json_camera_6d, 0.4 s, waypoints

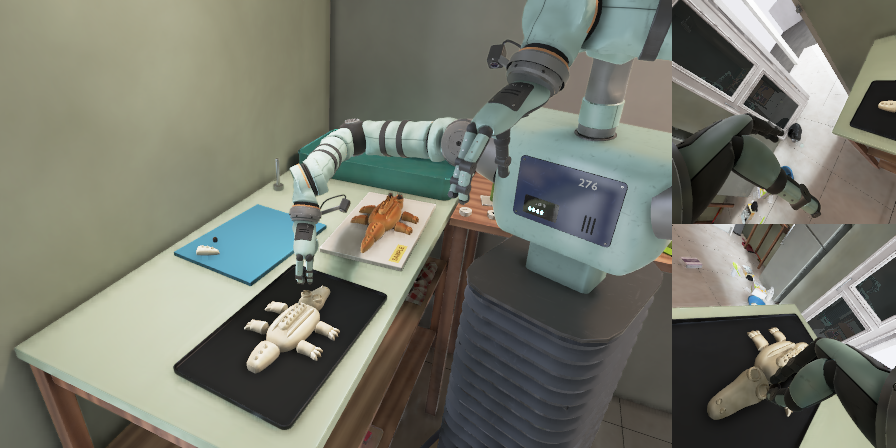R -59 110 943, -1 88 47, -14 47 -87, 6, tips 12 26 105, 18 43 106, 3 45 105. L 173 -52 543, -2 88 47, 74 -31 60, 81, tips 13 10 103, 18 -89 104, 3 -90 105. Base. Camera 1474, 2 -88 -47
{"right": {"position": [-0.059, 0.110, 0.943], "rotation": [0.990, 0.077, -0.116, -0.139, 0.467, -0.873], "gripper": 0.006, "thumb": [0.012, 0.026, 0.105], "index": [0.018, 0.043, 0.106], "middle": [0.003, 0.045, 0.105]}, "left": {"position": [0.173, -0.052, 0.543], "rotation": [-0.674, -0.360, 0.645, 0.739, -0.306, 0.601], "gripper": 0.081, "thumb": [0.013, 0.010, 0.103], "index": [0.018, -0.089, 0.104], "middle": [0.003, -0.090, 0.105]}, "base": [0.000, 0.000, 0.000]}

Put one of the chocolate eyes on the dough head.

{"right": {"position": [-0.059, 0.132, 0.950], "rotation": [0.990, 0.077, -0.117, -0.139, 0.466, -0.874], "gripper": 0.000, "thumb": [0.014, 0.032, 0.103], "index": [0.018, 0.041, 0.105], "middle": [0.003, 0.045, 0.104]}, "left": {"position": [0.173, -0.051, 0.542], "rotation": [-0.674, -0.360, 0.645, 0.738, -0.306, 0.601], "gripper": 0.081, "thumb": [0.013, 0.010, 0.103], "index": [0.018, -0.089, 0.104], "middle": [0.003, -0.090, 0.105]}, "base": [0.000, 0.000, 0.000]}
